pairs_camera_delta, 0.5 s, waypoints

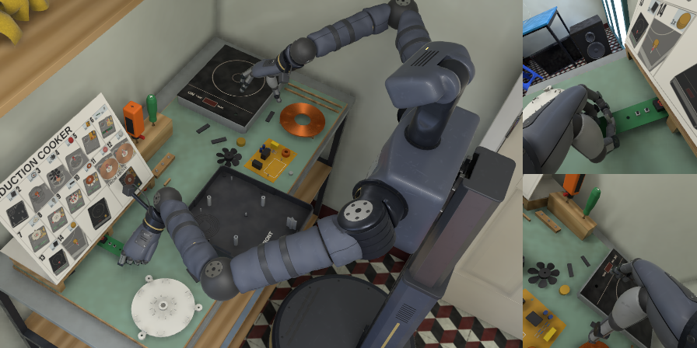R -2 -247 1751, -8 61 79, -93 -33 16, 96, tips 15 -12 123, 21 106 124, 4 106 125, -13 107 122, -28 104 102. L -363 224 1570, -35 45 82, 40 -72 56, 2, tips 17 -33 107, 19 -57 109, 7 -44 64, -10 -41 57, -22 -41 51. Base. Camera 2253, 8 -61 -79

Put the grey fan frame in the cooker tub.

R: position x=+0 y=+0 z=+0 thumb thumb_x=+0 thumb_y=+0 thumb_z=+0 | L: position x=-49 y=-17 z=+13 rotation rx=+7.5 ry=-7.5 rz=+5.0 grip=-2 thumb thumb_x=+1 thumb_y=-13 thumb_z=-8 index index_x=+3 index_y=+16 index_z=-11 middle middle_x=+0 middle_y=-1 middle_z=-1 ring ring_x=+0 ring_y=-1 ring_z=-1 little little_x=+0 little_y=-1 little_z=-1 | base forward=+0 left=+0 turn_left=+0.0
